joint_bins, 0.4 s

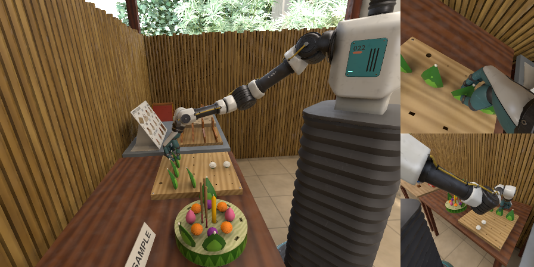R joints 14 50 55 51 -58 17, 389 -638 48, -9 31 -95, 74 -62 -27, 9, tips 15 34 124, 24 57 126, 6 59 125, -10 40 64, -21 39 57. Torso joints 448. Base. Camera 888 131 493, -62 -71 -33, -74 67 -4

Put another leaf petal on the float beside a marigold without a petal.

114 140 153 136 121 144 0 128 128 129 127 126 128 128 126 127 128 128 125 128 128 127 128 128 128 128
